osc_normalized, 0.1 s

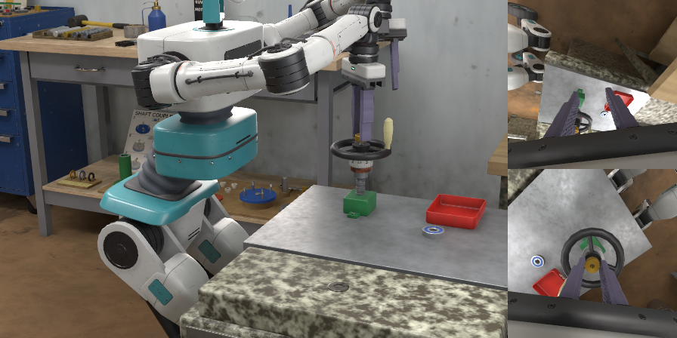R 427 17 187, 0 0 -100, -67 75 0, 29. L 408 262 250, 17 -33 -93, 89 45 0, 53. Base. Camera 901 -1628 648, -39 87 -30, 91 41 -2

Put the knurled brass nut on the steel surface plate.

[0.001, 0.000, 0.031, 0.000, 0.000, 0.000, 1.00, 0.000, -0.037, -0.002, 0.000, 0.000, 0.000, 0.18, 0.000, 0.000, 0.000]
